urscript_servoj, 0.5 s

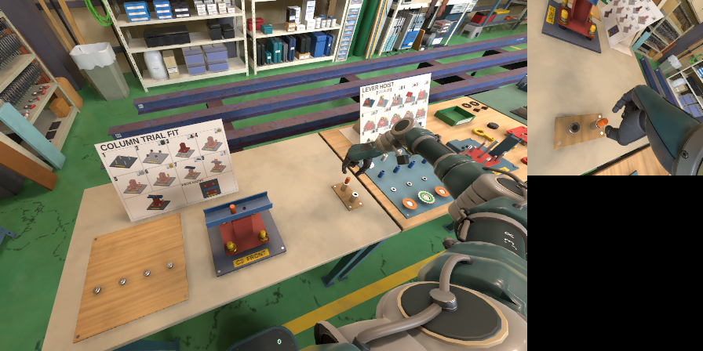R joints 42 69 -48 52 118 -73 -87, 493 -522 978, 0 0 -100, 57 82 0, 17, tips 15 24 124, 15 69 125, 7 43 74, -10 40 66, -21 39 60. Torso joints 839. Base. Head -20 49. Camera 126 -34 1557, 61 -22 -76, -34 -94 0
servoj([0.7396, 1.2041, -0.8372, 0.9087, 2.0573, -1.2664, -1.5257])
rq_move(210)
set_thumb([0.015, 0.024, 0.124])
set_index([0.015, 0.069, 0.125])
set_middle([0.007, 0.043, 0.074])
set_ring([-0.010, 0.040, 0.066])
set_little([-0.021, 0.039, 0.060])
set_torso([0.839])
set_base([0.000, 0.000, 0.0000])
set_head([-0.3492, 0.8587])

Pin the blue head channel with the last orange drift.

servoj([0.7288, 1.1817, -0.8355, 0.8779, 2.0492, -1.2550, -1.5510])
set_index([0.015, 0.068, 0.125])
